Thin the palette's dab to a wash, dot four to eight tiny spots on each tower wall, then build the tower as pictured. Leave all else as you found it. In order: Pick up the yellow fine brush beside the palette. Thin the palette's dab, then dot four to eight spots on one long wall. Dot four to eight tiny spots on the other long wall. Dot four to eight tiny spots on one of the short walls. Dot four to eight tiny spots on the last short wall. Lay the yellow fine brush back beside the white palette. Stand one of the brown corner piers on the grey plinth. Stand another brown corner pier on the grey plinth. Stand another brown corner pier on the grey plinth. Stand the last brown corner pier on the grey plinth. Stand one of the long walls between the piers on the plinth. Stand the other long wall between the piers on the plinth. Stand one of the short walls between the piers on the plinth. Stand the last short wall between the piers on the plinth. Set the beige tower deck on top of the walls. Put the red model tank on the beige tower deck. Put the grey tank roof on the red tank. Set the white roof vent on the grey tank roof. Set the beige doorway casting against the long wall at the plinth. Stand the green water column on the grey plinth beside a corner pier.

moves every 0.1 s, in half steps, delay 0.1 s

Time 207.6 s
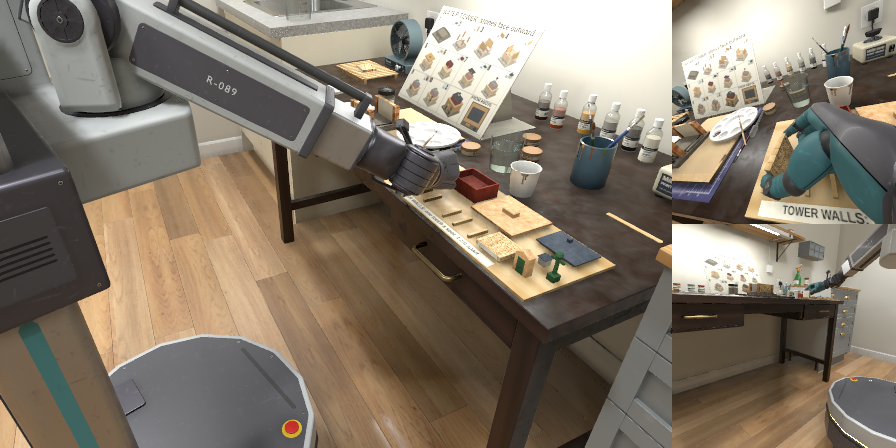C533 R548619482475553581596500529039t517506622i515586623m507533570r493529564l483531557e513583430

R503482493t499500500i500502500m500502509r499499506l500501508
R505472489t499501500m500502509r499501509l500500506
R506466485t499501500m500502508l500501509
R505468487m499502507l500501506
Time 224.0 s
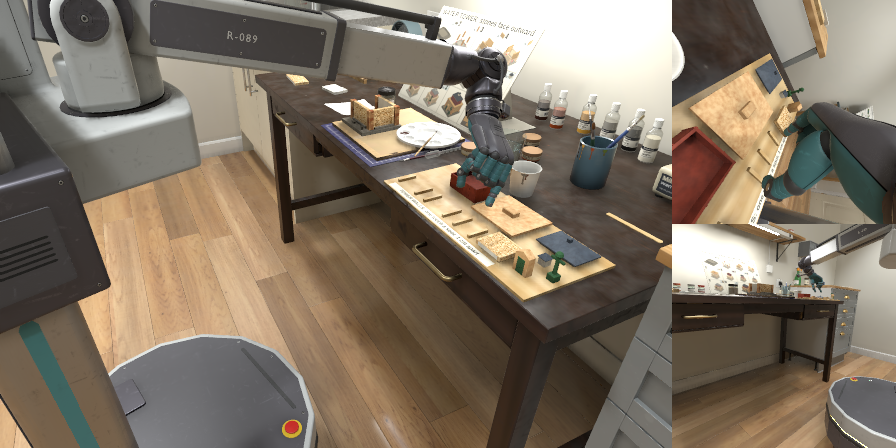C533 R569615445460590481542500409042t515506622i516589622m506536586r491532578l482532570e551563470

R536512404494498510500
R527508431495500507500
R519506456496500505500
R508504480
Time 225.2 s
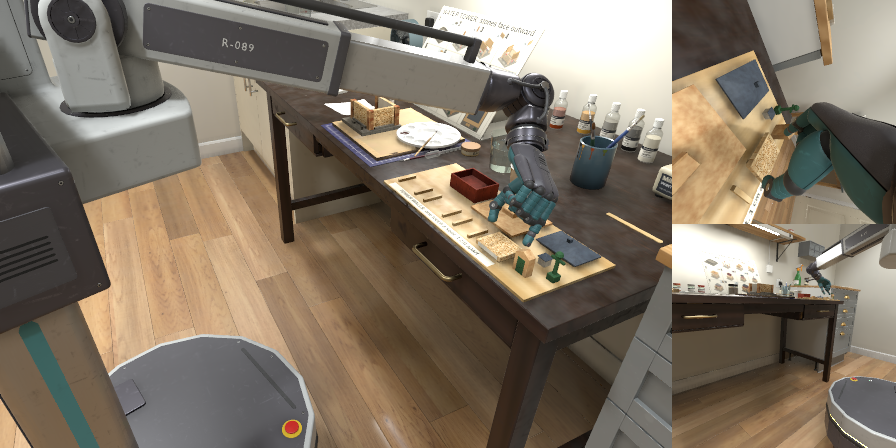C533 R577618421452585477542500409042t515506622i516589622m506536586r491532578l482532570e562568451

hold
R501500503
hold
hold
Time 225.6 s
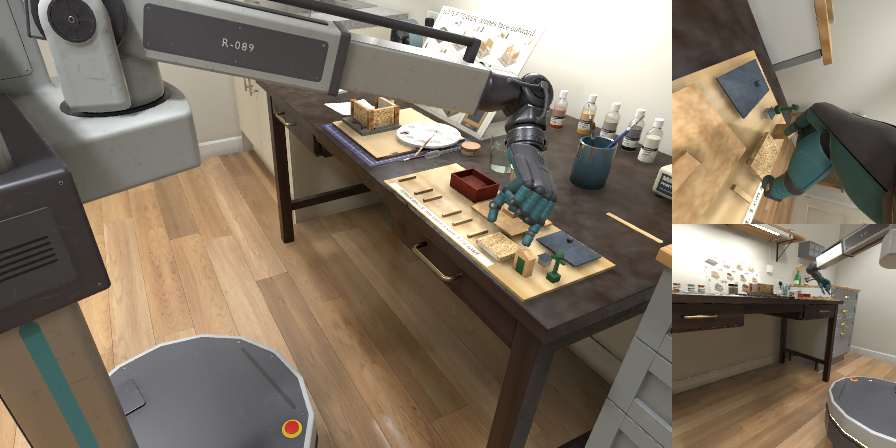C533 R577618421452585477542500409042t515506622i516589622m506536586r491532578l482532570e562568452

R502506501
R501514503
R501522503
R501526503501500498500
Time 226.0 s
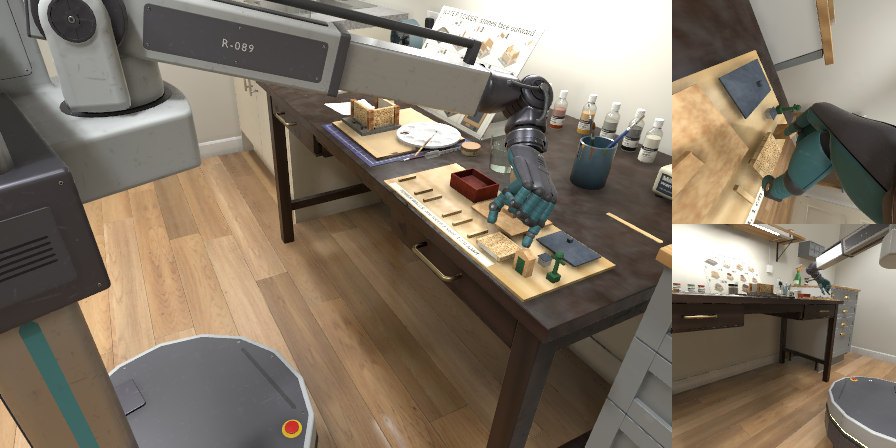C533 R577620422452585477542500409042t515506622i516589622m506536586r491532578l482532570e562569452

R501526503
R501522503
R501516503
R502510501
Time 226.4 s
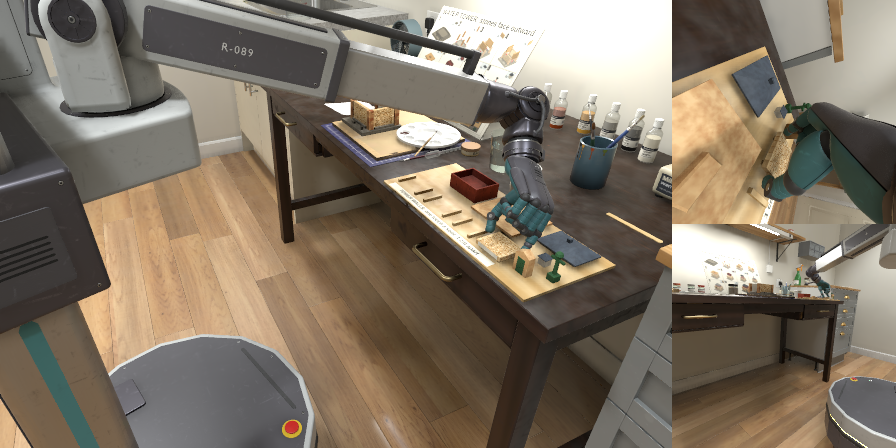C533 R577625422453585478542500409042t515506622i516589622m506536586r491532578l482532570e562573452

hold
hold
hold
Rt500502500i500497501
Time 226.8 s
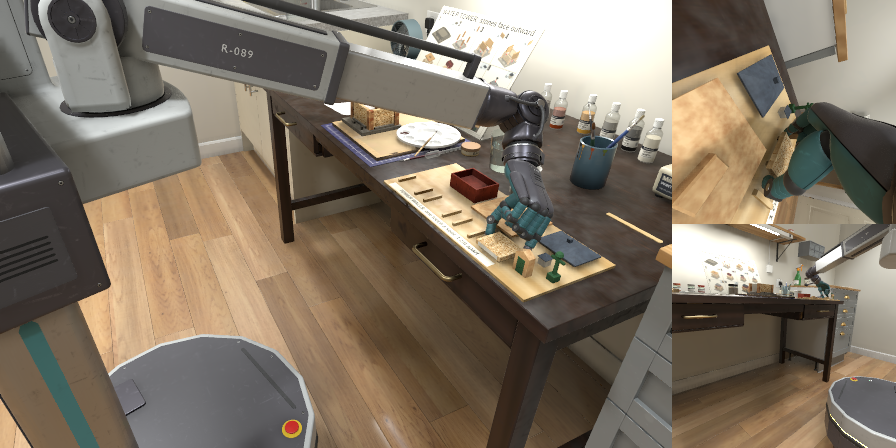C533 R577626422453585478542500409042t515506622i516589622m506536586r491532578l482532570e562574452

Rt500503500i500495501
hold
Rt500502500i499495501
Rt500498500i499499500
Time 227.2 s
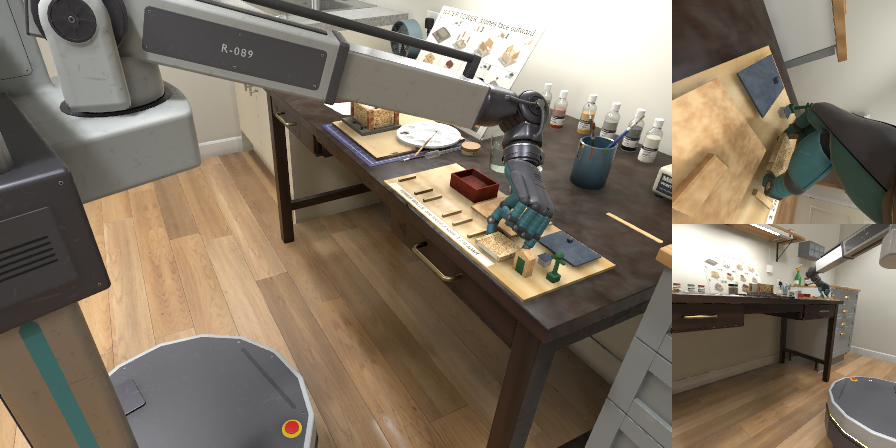C533 R577626422453585478542500409038t515508622i516586623m506536586r491532578l482532570e562574452

Rt500503500i500494501m500500499r500499498
Rt501509499i501491500m500498496r500499496l501500497
Rt501512499i501488500l502499496
Rm500498496r500499496
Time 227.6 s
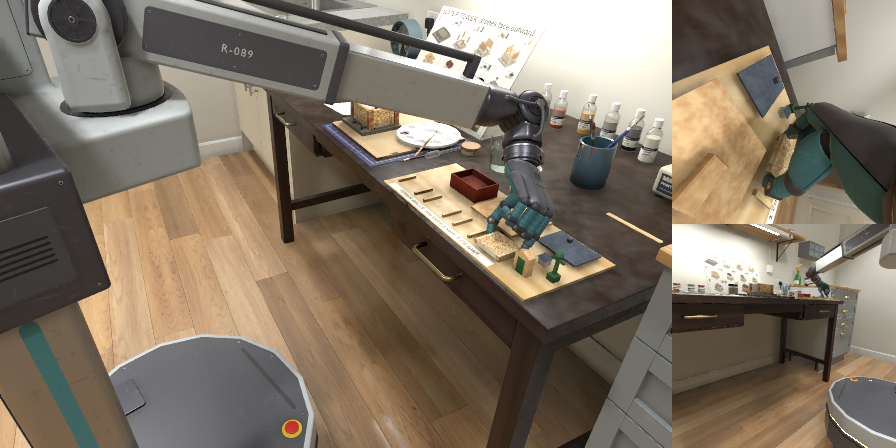C533 R577626422453585478542500409036t515508622i515583623m506536585r491531577l482532569e562574452

Rt500514499i500486500m500498496r500499496l502499496
R499498502m500499496r500499496l501499496
R498492504503500499500m501499496r500499496l501499496
R495482511508494497500t501513499m501499496r500499496l501500496
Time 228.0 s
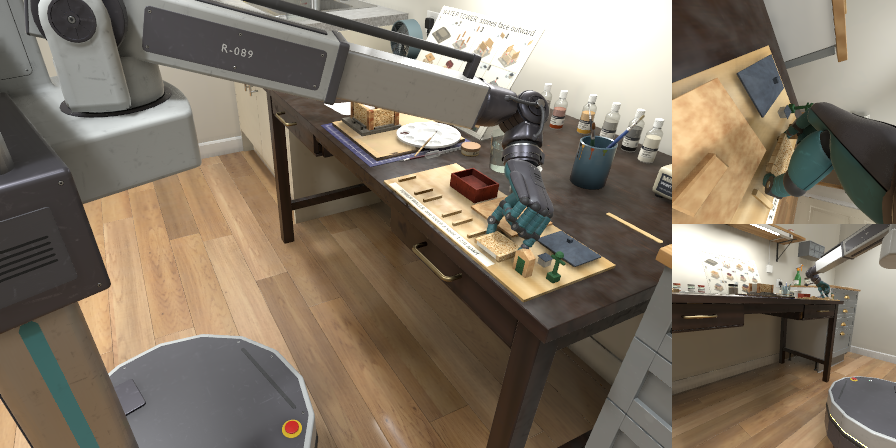C533 R577626422453585478542500409034t515509622i515582623m506533580r492530573l484530564e562574452

R488474523516488492500m500499496r500499496
R480470537527480487500m500499496r500499496l500500498
R472466551540472482500m500499496r500499496l500500498
R466468561548466479500
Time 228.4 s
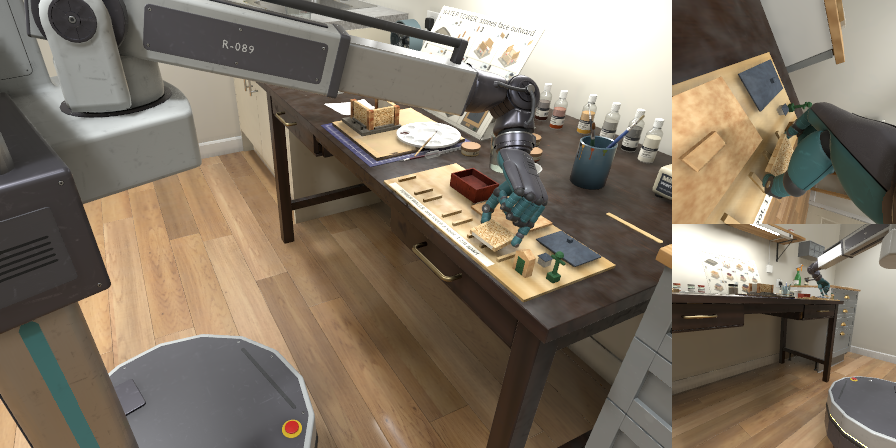C533 R575621427459590484550507414034t515508622i515581623m507532575r492529569l484530559e554567452

R463472567551462476500m500500497r500500496l500501499
R463478569554460475500
R463482569556460476500
R465484568556462476500
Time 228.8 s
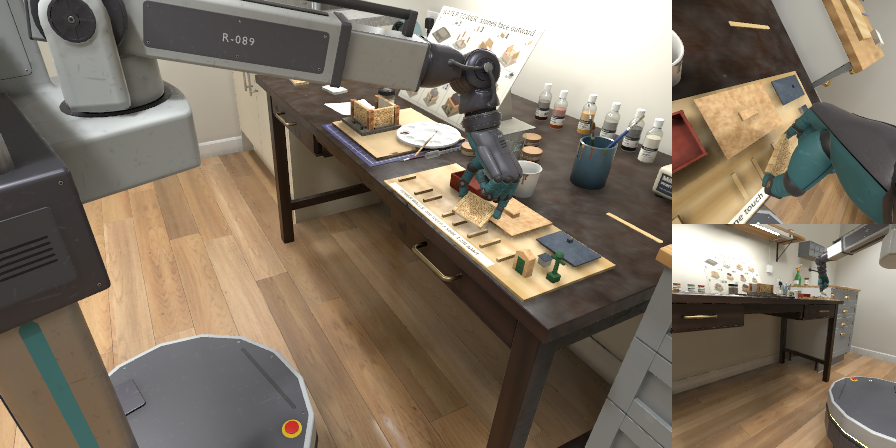C533 R568616441475596509573525436034t515508622i515581623m507532571r492528566l483531557e533555447

R465486568556462476500
R465490568558460475500t500514498m500501499r500501498l501500500
R465494568558460475500
R468500567556462476500
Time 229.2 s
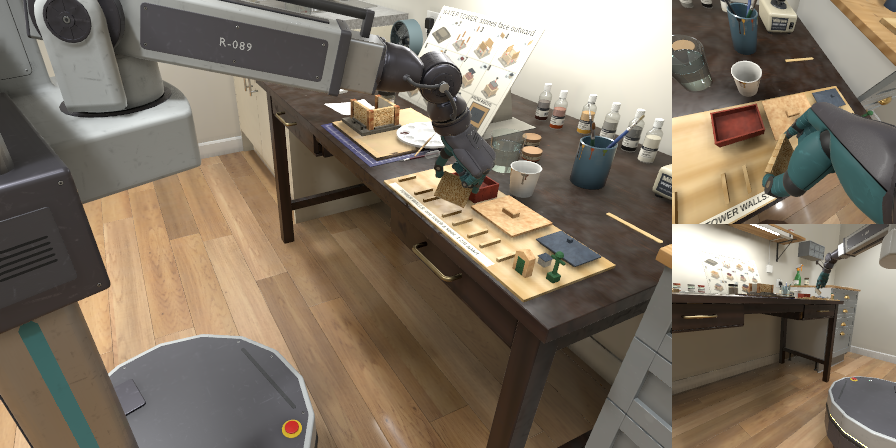C533 R560613456483590541591530472034t515508622i514581623m507532571r492528565l483531557e517555438

R470504567556462476500
R470510566556462476500
R473516565552464479500
R479522556545470480500
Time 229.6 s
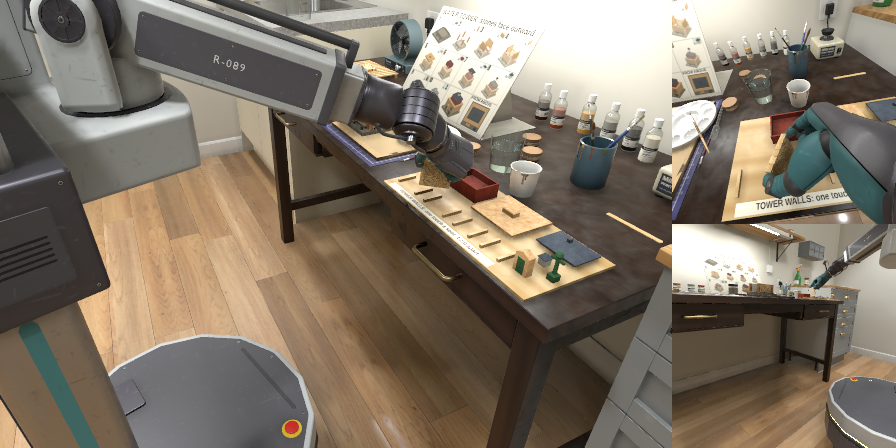C533 R553613472482571568598517508034t515508622i514582623m507532570r492529565l483531556e511566431

R485524541535476484500
R489526526524484490500
R495524513512492496500
R500518506
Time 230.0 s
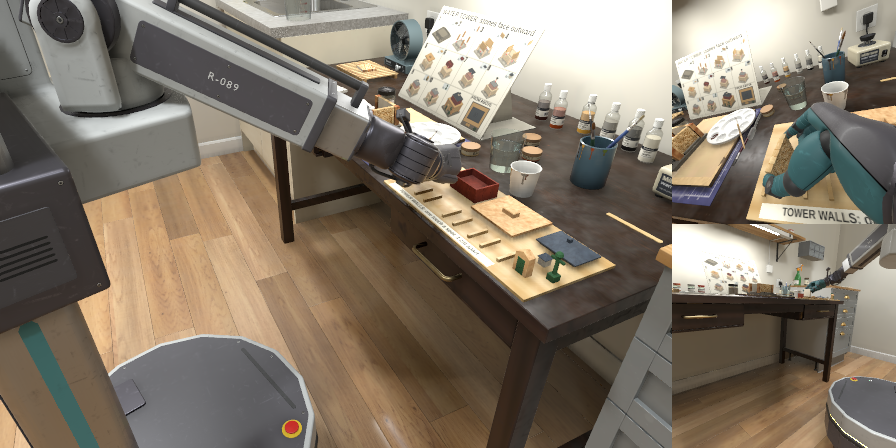C533 R549617481476555580596501528034t515508622i514582623m507532570r492529565l483531556e512580430

R501512503502498501500
hold
R502504501
Rt498513498i502486499
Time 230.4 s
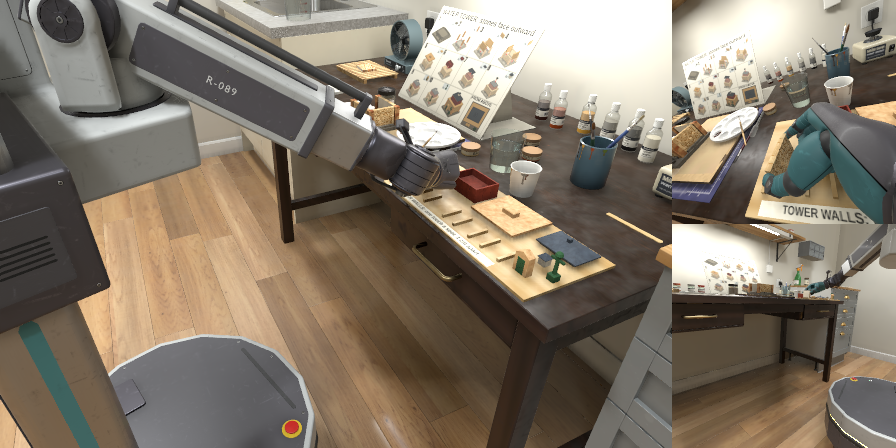C533 R548619482475553581596500529034t516509622i514582623m507533570r492529565l483531556e513584430

hold
hold
R501500503t499506499i501493500
Rt500499500i499500500r500500501
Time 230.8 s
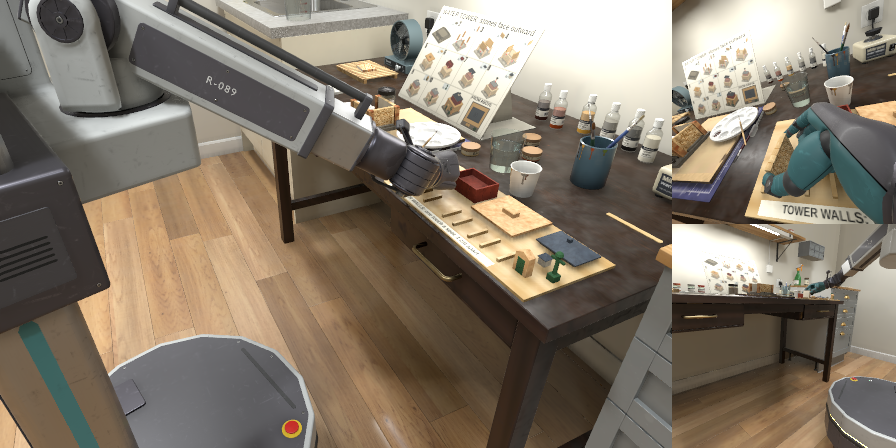C533 R548619482475553581596500529033t516509622i515582623m507533570r492529564l483531556e513584430

Ri499500500r500500501
R502500501t500499500i499500500r500500499
Rt500499500i501500500r500500499
Rt500498500i501501500
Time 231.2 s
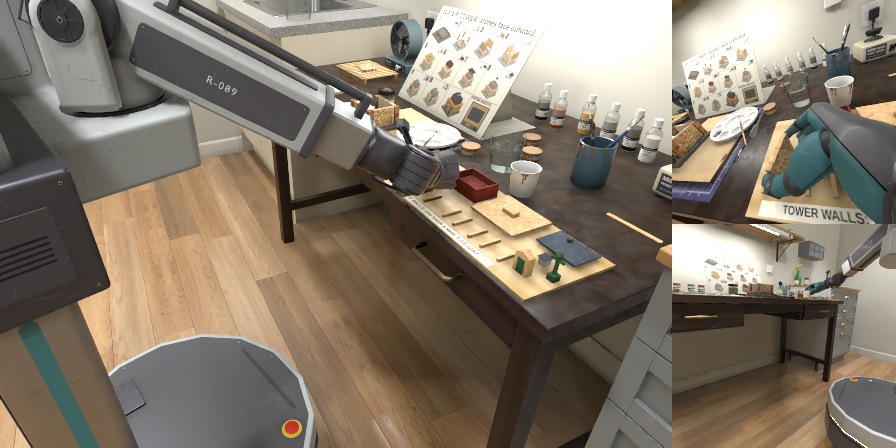C533 R548619482475553581596500529036t516508622i514584623m507533570r492529565l484531557e513584430

R502498501t500495500i501504500m500500501r499500500l500500501
R501496498t499497500i500505500m500501508r499501505l499500506
R502488494m500501511r499501506l500499507
R504480491t499501500m499502511l499501507
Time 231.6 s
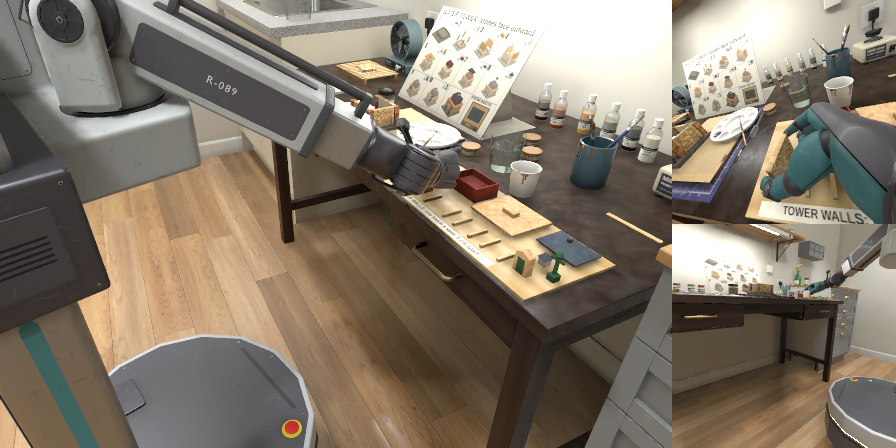C533 R548619482475553581596500529042t516504622i515588622m507533572r492529567l483531558e513583430

R505470487i500501500m499503508r500501503l500501504
R506464485m499503506r500501503l500501503
R505468487r500501503l500501502
R503480493r500501503l500501502
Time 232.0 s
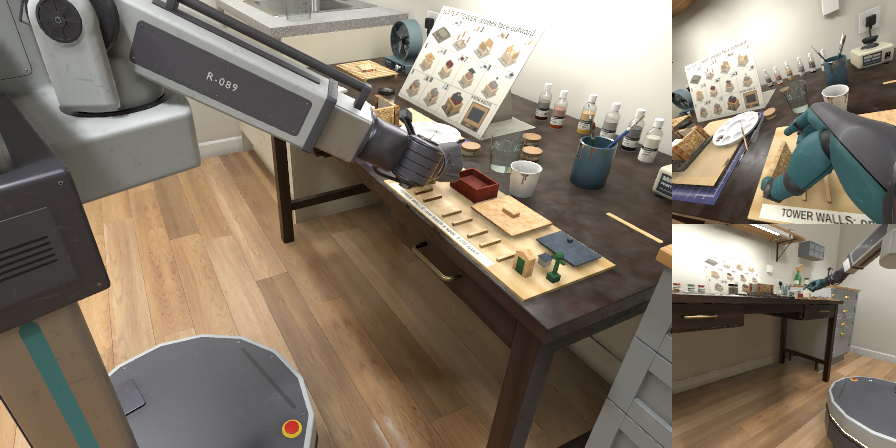C533 R549613479475553581596500529043t515504622i515590622m506536584r492530573l482531564e513578428

R503490499m500500501r500501503l500501502
Rr500500503l500501505
hold
hold
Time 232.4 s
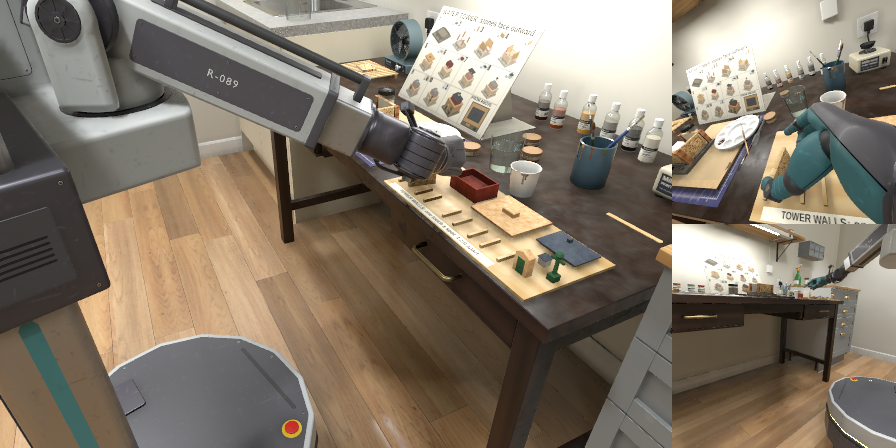C533 R549610478475553581596500529044t515505622i515590622m506536586r492531577l482532568e513576427

R502498501496506500500i500499500
R506496502490514504500t500503500i500496501
R515494506481526509500t500507500i500492501
R526494511475536513500t500510500i500490501
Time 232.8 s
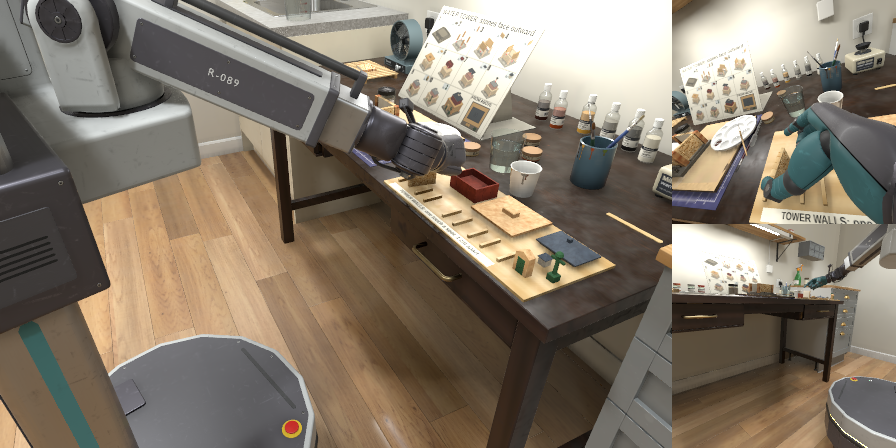C533 R550609478478555580597502525042t515505622i515589622m506536586r492531578l482532570e512574428

R534494517469546517500t500509499i500489500
R537496520464554519500i500490500
R529494523461554521500t500504500i500492500
R518494525462554519500t500504500
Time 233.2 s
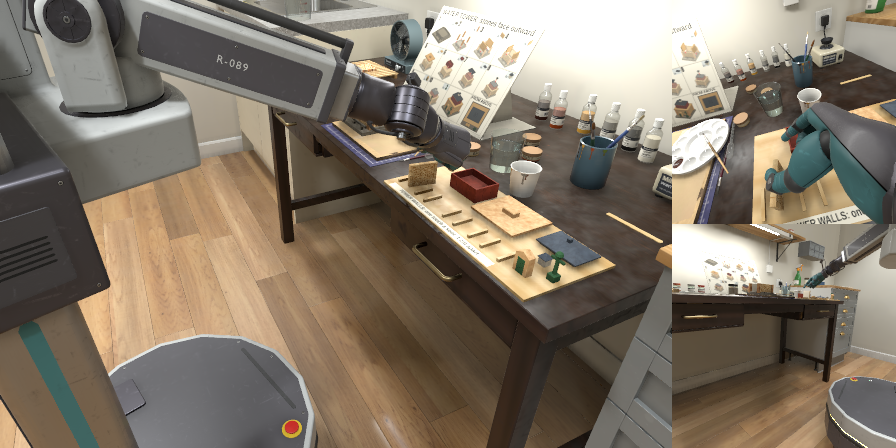C533 R556609480493570571598517493025t515516622i516576623m506536586r492531578l482532570e508564441

R500496522462554519500t500507500i500494500
R480498516462556519500t500508500
R465498507459558520500t500508500
R458500502458558522500t501507498i501489498r500500498l501500500
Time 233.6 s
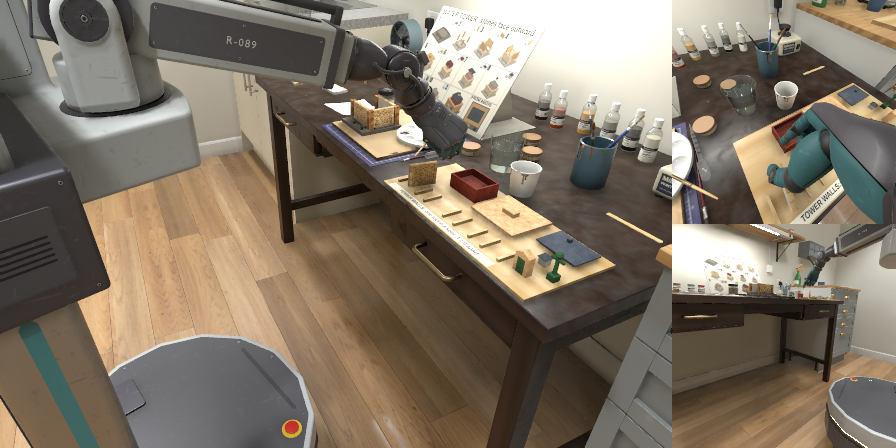C533 R557609484506587550584522451015t515522622i516569623m506536586r492531578l482532570e506555461

R463500500458556522500t500499500i500499500r500500499l500500501
R472500499458556522500t499501500
R483502504464552519500t500506499i500496499m500500499r500500499l501500500
R495502507469544517500t500500501i500502500m500500501r499500500l500500501
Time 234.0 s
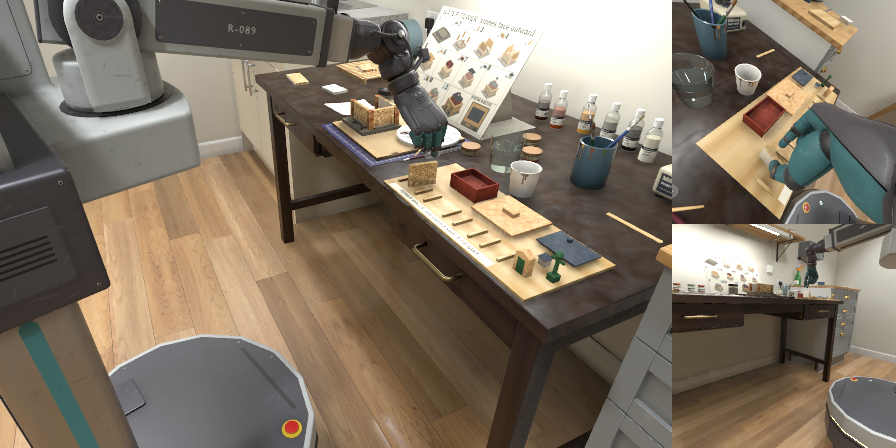C533 R549609482508598520554512417010t515526622i516565623m506536586r492531578l482532570e506552480

R500502506476532516500t500500501i499502500
R500502504484522513500i499505501m500500501l500500501
R501502503491512507500
hold
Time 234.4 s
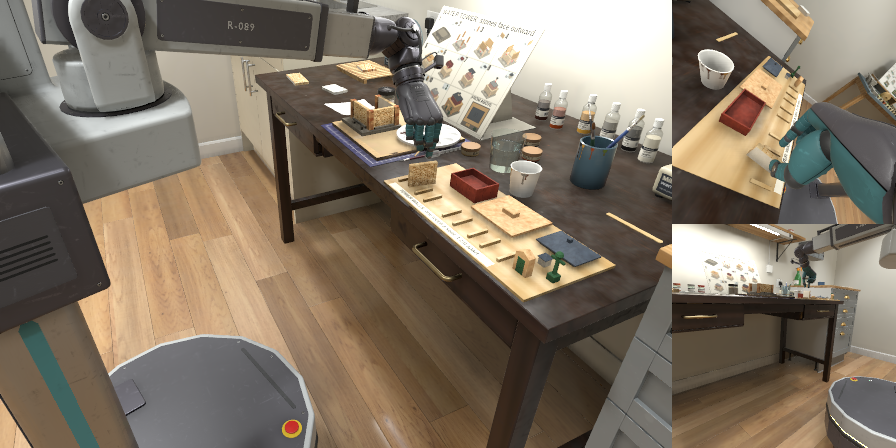C533 R548609483501600502531501405009t515528622i515566623m506536587r491531578l481532571e515554493

Rr501500500
hold
hold
Rr500500499
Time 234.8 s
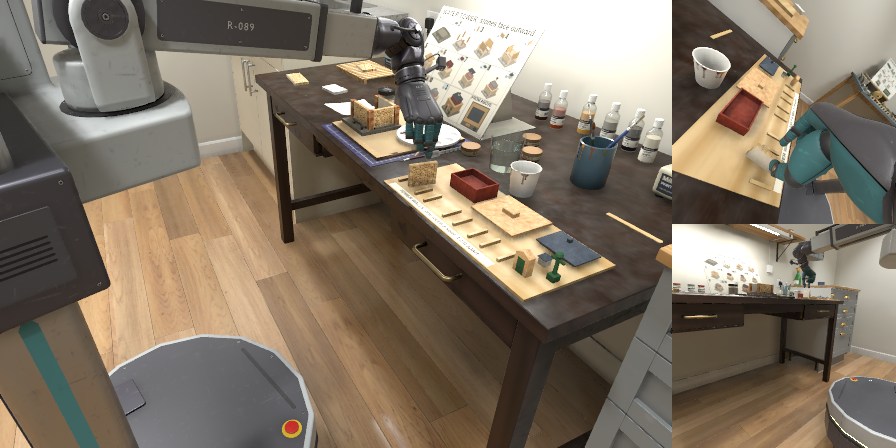C533 R548609483500600500529500404009t515528622i515567623m506536587r492531579l482532571e516554494

hold
R503500499
hold
hold
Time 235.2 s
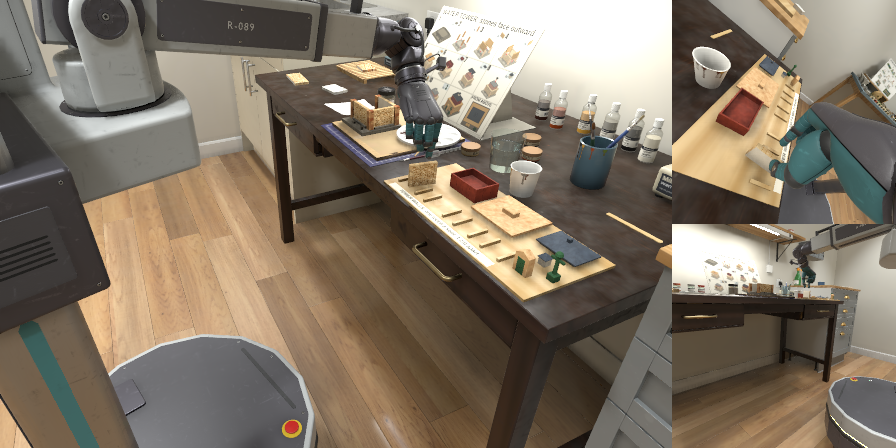C533 R548609483500600500529500404009t515528622i515567623m506536587r492531578l482532571e516554494

hold
R501508498500502500500
R499514497
R499522497501504498500
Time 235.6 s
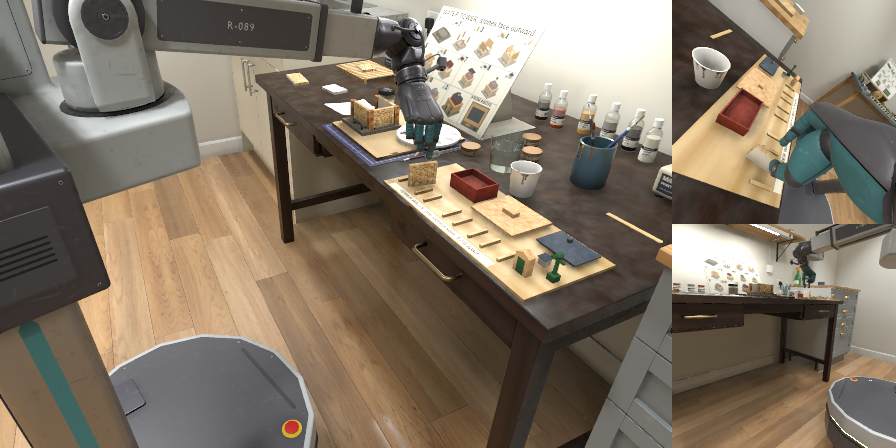C533 R548610483500600500529500404009t515528622i515567623m506536587r492531578l482532571e516555494

R498528499501506498500
R500532500
R500528500
R501518498
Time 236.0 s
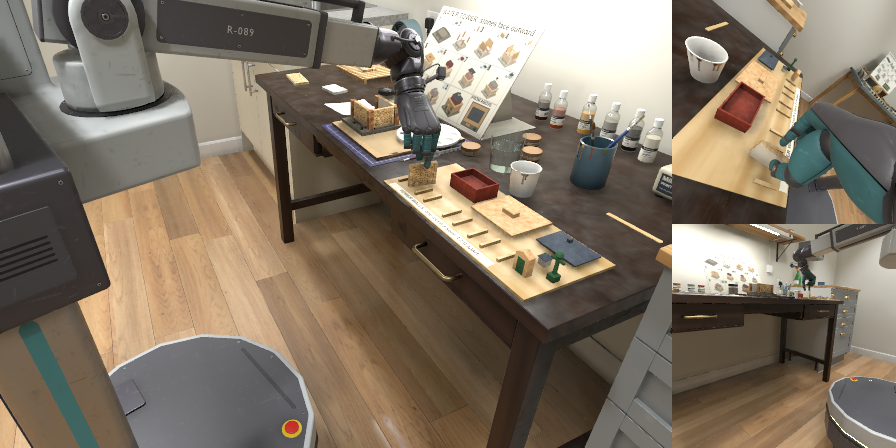C533 R548615483501600500526500403009t515528622i515567623m506536587r492531578l482532571e516559494

R501512498
hold
hold
hold
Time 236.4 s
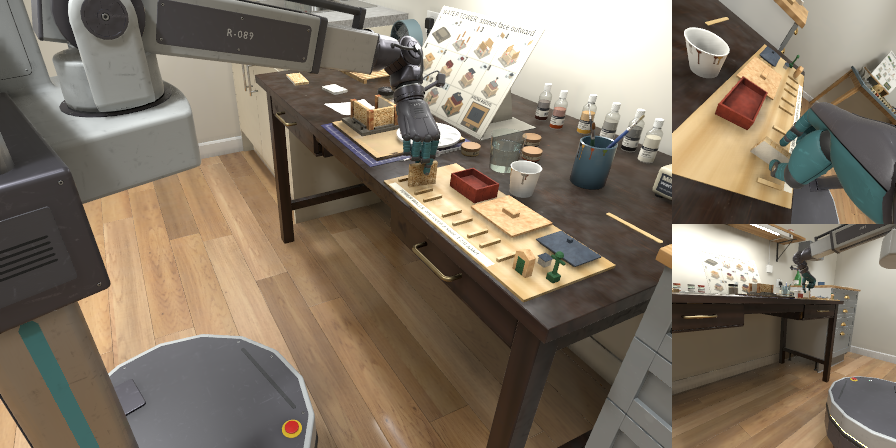C533 R547618482501600500526500403009t515528622i515567623m506536587r492531578l482532571e516562494

Rt500505500i501496500
Rt500506499i501494499
Rt500506499
Rt500505500
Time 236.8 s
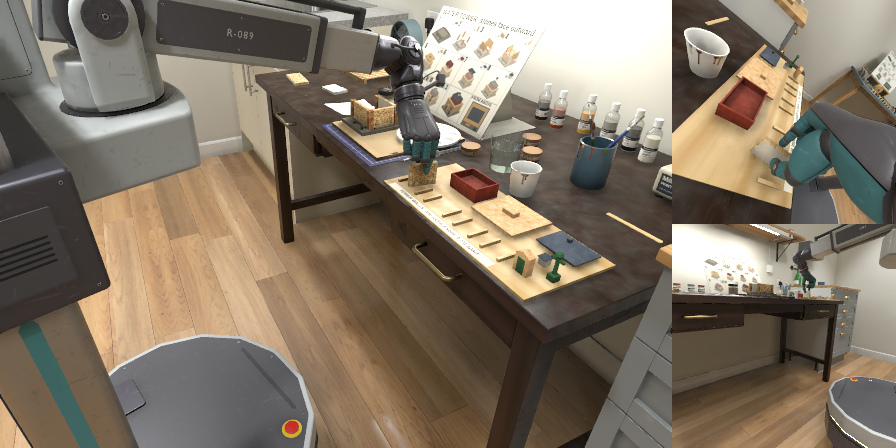C533 R547618482501600500526500403004t515531622i516564622m506536587r492531578l482532571e516562494

Ri500502500
Rt500503500
Rt500504500i500503501
Ri499503501
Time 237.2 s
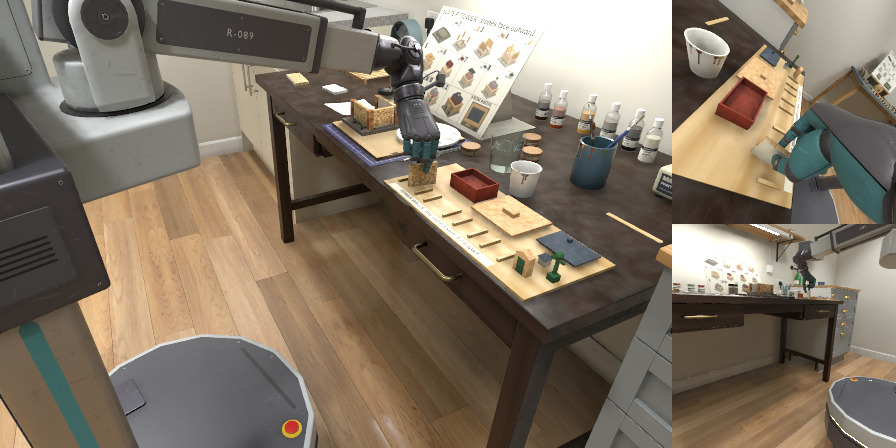C533 R547618482501600500526500403000t515536622i516563622m506536587r492531578l482532571e516562494

Ri500501500
Ri500498500
hold
Ri500499500
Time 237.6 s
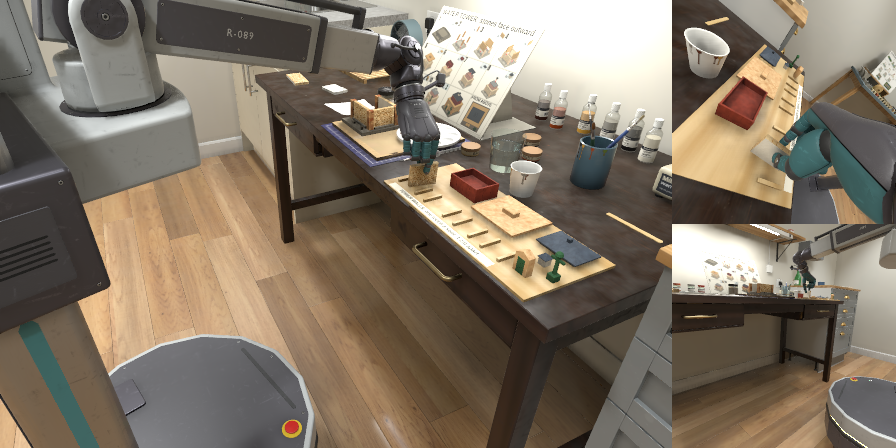C533 R547618482501600500526500403000t515538622i516565622m506536587r492531578l482532571e516562494

Ri500498500
Ri500496499
Ri501495499
hold
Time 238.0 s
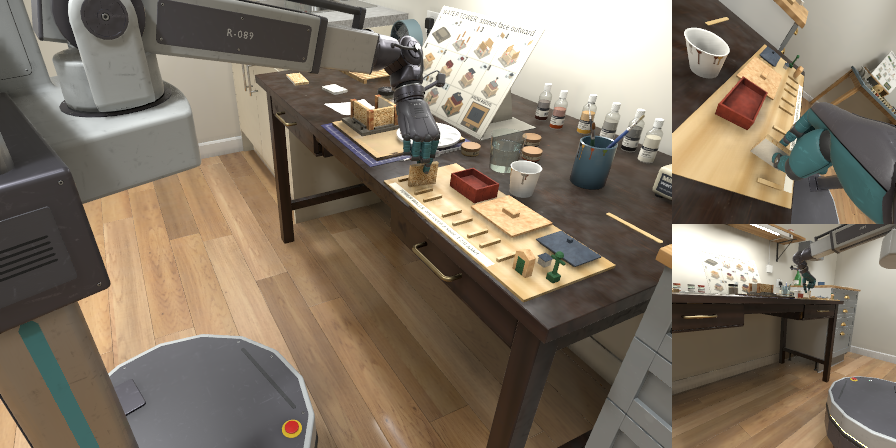C533 R547618482501600500526500403000t515538622i516562622m506536587r492531578l482532571e516562494

Rt500502499i499506501
Rt501509496i499500500m500499498r500499498l501500499
Rt501515494i501492498m501498496r500499496l502499496
Rt502517492i503484496m501498496
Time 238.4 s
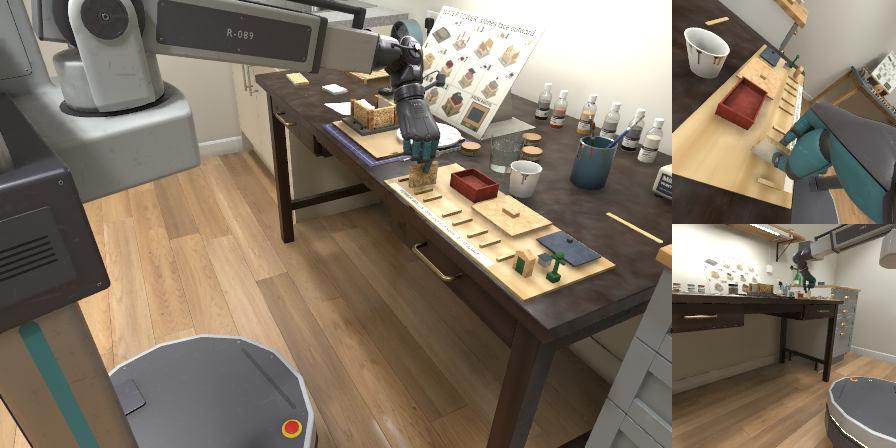C533 R547618482501600500526500403000t516540622i516563622m506536587r492531578l482532571e516562494

Rm500498496r500499496l502499496
Rt501516493m500498496r500499496l502499496
Rt501517493i502485495m500498496r500499496l501499496
Rm500498496r500499496l501499496
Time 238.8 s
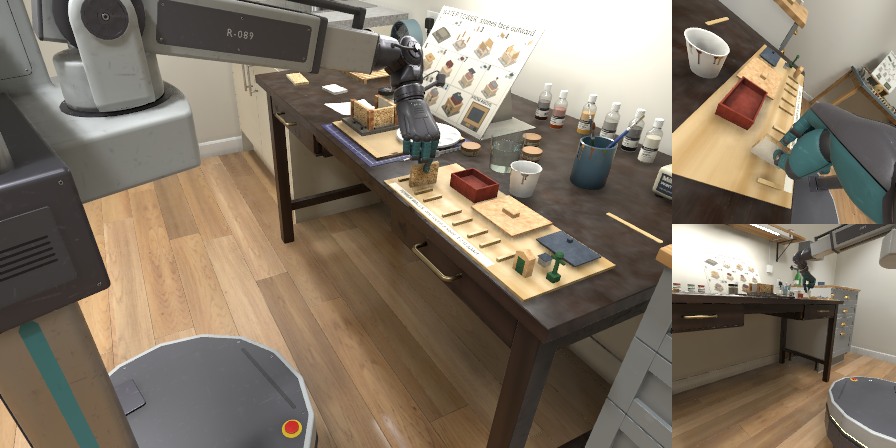C533 R547618482501600500526500403000t517542621i517561622m506535584r492530574l483531565e516562494

R501496503t501518493i502484495m500498496r500499496l501500497
R501492503502498501500t501517493m500498496r500499496l501500497
R500486511502492505500m501499496r500499496
R498478521504484512500
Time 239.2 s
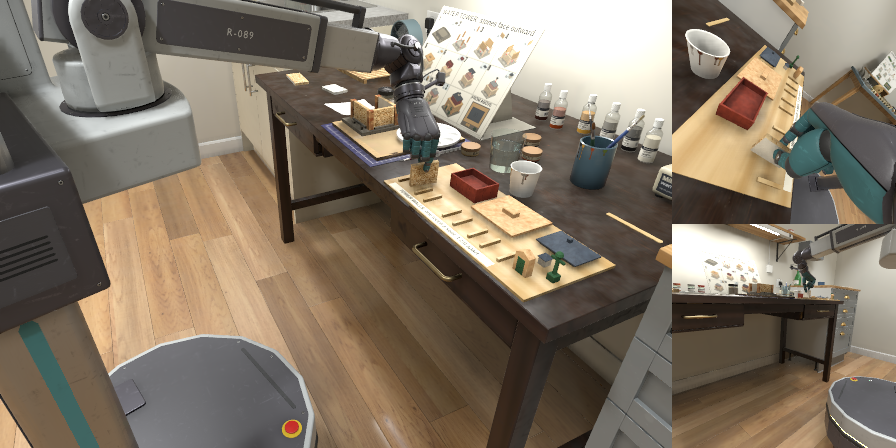C533 R547617483501600500526500404000t517543621i517561622m506535582r492529570l484530560e516561494

R496476535508474523500m501499496r500500496l500501499
R495476548511462531500
R493478558513452536500
R490482565515446537500m500499496r500500497l500501499
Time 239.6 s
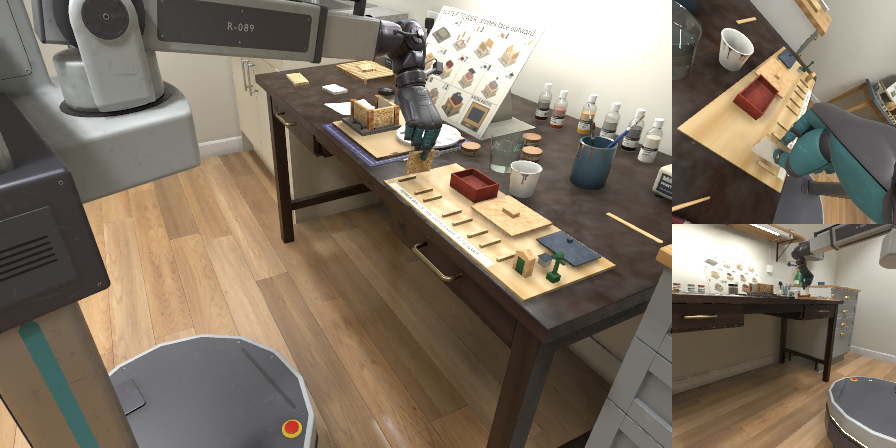C533 R546612490485599504543510410000t517543621i517561622m507535580r492528566l484530558e518555496

R489486567518444536500
R490486570518442534500
R490486570519440532500m500499496r499500498
R490488572522440531500
